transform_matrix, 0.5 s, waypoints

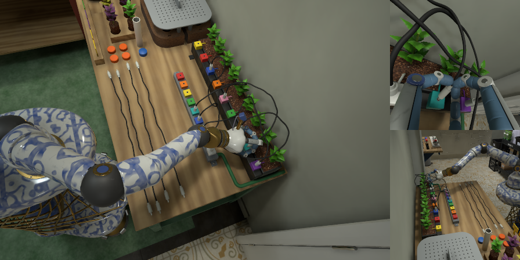R 783 -206 127, 90 -24 -37, -21 -97 12, 0, tips 0 -12 132, 1 2 132, -8 6 131. Base. Camera 379 -404 929, 23 36 -90, 93 -35 9
matrix: 0.390 -0.210 0.897 0.783 0.028 -0.970 -0.240 -0.206 0.921 0.119 -0.372 0.127; gripper: 0.000; thumb: 0.000 -0.012 0.132; index: 0.001 0.002 0.132; middle: -0.008 0.006 0.131
base: 0.000 0.000 0.000

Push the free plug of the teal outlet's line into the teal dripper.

matrix: 0.389 -0.211 0.897 0.767 0.027 -0.970 -0.240 -0.202 0.921 0.118 -0.372 0.127; gripper: 0.014; thumb: 0.000 0.007 0.117; index: -0.024 -0.013 0.103; middle: 0.013 -0.007 0.108
